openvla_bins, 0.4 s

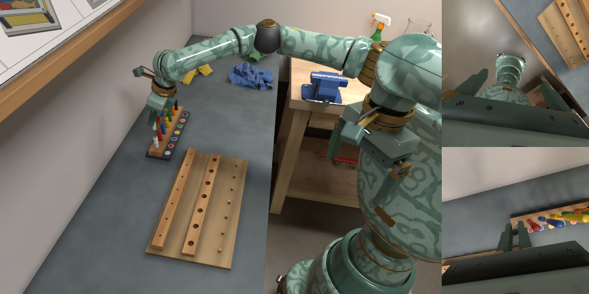R -215 -84 949, -38 65 66, 18 -65 74, 13. L 241 48 544, -4 74 67, -41 -62 67, 110. Base. Camera 1587, 4 -74 -67

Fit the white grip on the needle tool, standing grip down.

128 128 128 128 128 128 62 128 128 128 128 128 128 255 128 128 128
